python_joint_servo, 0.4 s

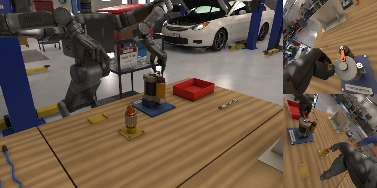R joints 119 74 -106 126 -92 60 -156, 403 -245 1081, 0 0 -100, 86 50 0, 93, tips 15 -7 124, 23 101 125, 6 101 126, -10 40 66, -21 39 60. L joints 116 25 -121 114 66 -75 113, 470 98 995, 0 1 -100, -94 -33 0, 10, tips 15 -29 124, 15 -65 125, 7 -44 69, -10 -40 61, -22 -40 54. Torso joints 322. Base. Camera 1148 -737 1312, -64 66 -39, 72 69 -2
right.servo_j([2.073, 1.286, -1.845, 2.192, -1.602, 1.049, -2.715])
right.gripper.move(0.093)
right.move_thumb(0.015, -0.007, 0.124)
right.move_index(0.023, 0.101, 0.125)
right.move_middle(0.006, 0.101, 0.126)
right.move_ring(-0.010, 0.040, 0.066)
right.move_little(-0.021, 0.039, 0.060)
left.servo_j([2.018, 0.429, -2.104, 1.985, 1.150, -1.310, 1.972])
left.gripper.move(0.010)
left.move_thumb(0.015, -0.029, 0.124)
left.move_index(0.015, -0.065, 0.125)
left.move_middle(0.007, -0.044, 0.069)
left.move_ring(-0.010, -0.040, 0.061)
left.move_little(-0.022, -0.040, 0.054)
torso.move(0.322)
base.move(0.000, 0.000, 0.000)

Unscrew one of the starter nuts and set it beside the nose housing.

right.servo_j([2.074, 1.289, -1.844, 2.191, -1.601, 1.049, -2.719])
right.move_thumb(0.015, -0.008, 0.124)
right.move_ring(-0.010, 0.040, 0.067)
left.servo_j([2.076, 0.643, -2.212, 2.011, 1.152, -0.715, 1.133])
left.move_index(0.015, -0.064, 0.125)
left.move_middle(0.006, -0.044, 0.074)
left.move_ring(-0.010, -0.040, 0.064)
left.move_little(-0.021, -0.040, 0.059)
